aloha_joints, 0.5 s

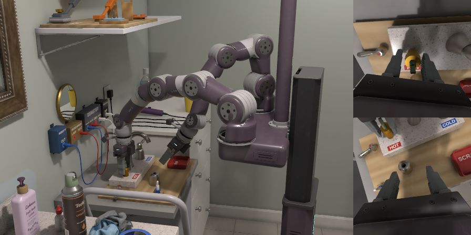R joints -43 5 84 75 -111 28 -27, 402 -4 131, 60 -4 -80, -5 -100 1, 62. L joints -15 69 18 47 0 45 -169, 573 53 74, 1 0 -100, -7 -100 0, 43. Torso joints 828. Base. Camera -241 1446 782, 36 -89 -29, -93 -38 -1
[-0.259, 1.208, 0.308, 0.823, 0.000, 0.794, -2.951, 0.46, -0.748, 0.079, 1.461, 1.312, -1.942, 0.483, -0.476, 0.66, 0.828, 0.000, 0.000, 0.000]

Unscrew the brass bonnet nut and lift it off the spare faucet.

[-0.260, 1.212, 0.305, 0.820, 0.003, 0.799, -2.930, 0.00, -0.749, 0.079, 1.460, 1.312, -1.941, 0.483, -0.477, 0.65, 0.828, 0.000, 0.000, 0.000]
